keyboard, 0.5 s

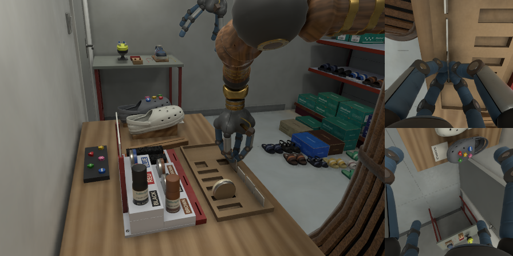R 34 117 1250, -37 91 16, -68 -39 62, 195, tips 0 -110 179, 109 0 179, 0 109 179, -109 0 179. L 152 468 826, 6 100 2, -48 4 -87, 2, tips 0 10 178, 12 -2 178, 1 -11 178, -11 0 178. Camera 531, 1 40 91, 100 -3 0

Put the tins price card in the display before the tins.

L> a81 r20 s40 i1 j2 x2
